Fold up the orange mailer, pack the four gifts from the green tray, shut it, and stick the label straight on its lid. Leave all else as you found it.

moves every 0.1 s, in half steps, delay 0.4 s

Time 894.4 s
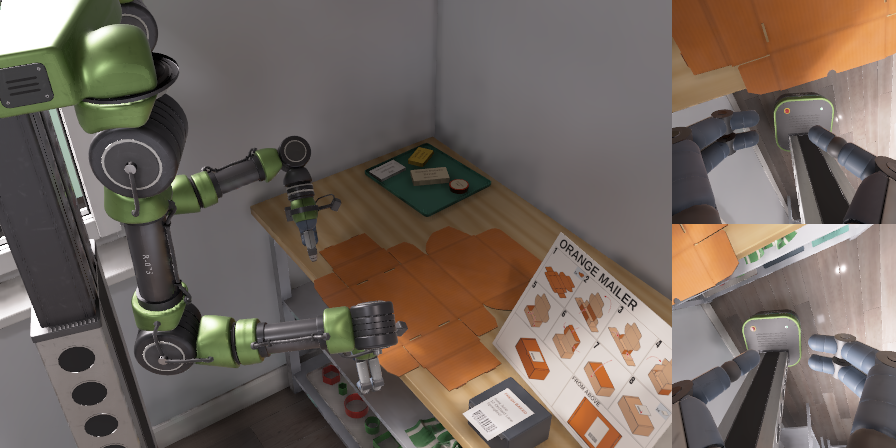C537 R497783508497599510528511405048t500467629i512532631m488532631e417730485 L471784597506600494520493402048t500533630i512468631m488468631e384729587

L499500498498498501500
hold
hold
hold
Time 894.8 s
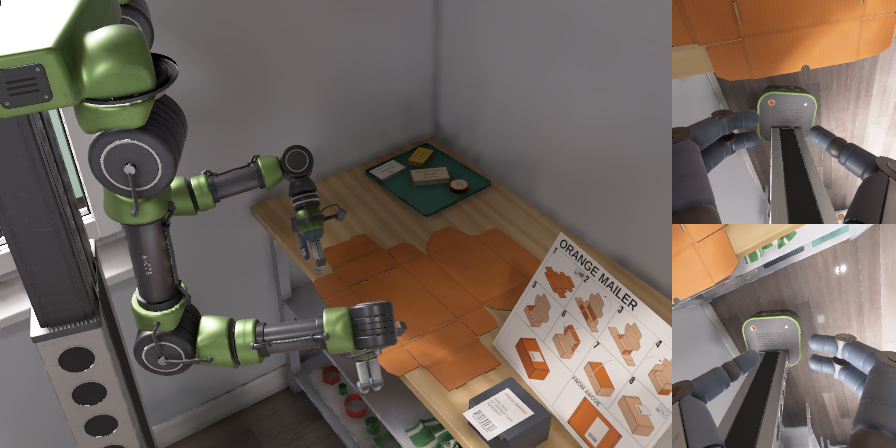C537 R497783508497599510528511405048t500467629i512532631m488532631e417730485 L473782589503600491527490404048t500533630i512468630m488468630e383729588

hold
hold
R497500499 L498500501
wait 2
R496500500 L497500499
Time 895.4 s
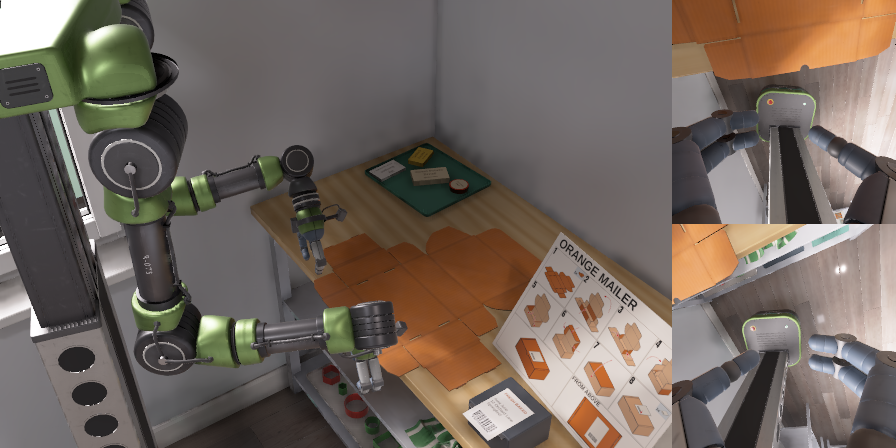C537 R497783508497599510528511405048t500467629i512532631m488532631e417730485 L473783589503599490528490405048t500533630i512468630m488468630e383729588

R496508500e498510501 L497510499e500510500
R497526499e500528500 L497526499e500528500
R497544499e500544500 L498546501e500544500
R497560499e500552500 L498560501e500552500
R498562501e500554500 L500562500e500554500
R498560501e500554500 L498558501e500554500
R498554501e500554500 L497554499e500554500
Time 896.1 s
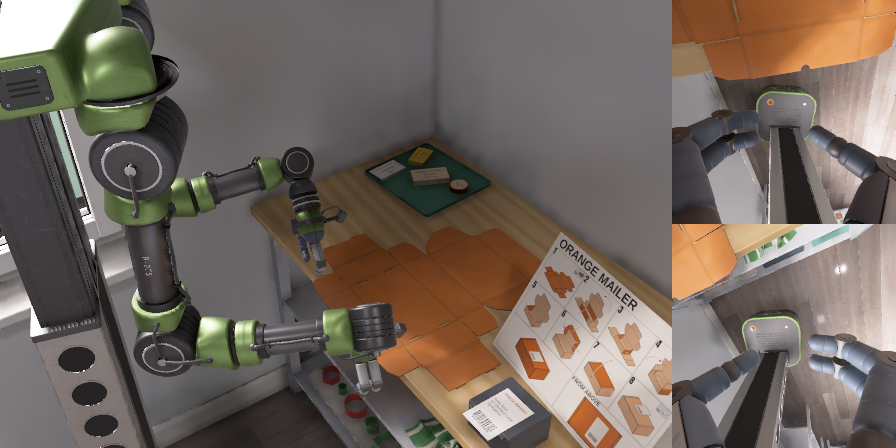C537 R496786508497599510528511405048t500467629i512532631m488532631e417733485 L472785589503599490528490405048t500533630i512468630m488468630e383733588

R497546499e500554500 L497546499e500554500
R497532499e500548500 L497534499e500548500
hold
hold
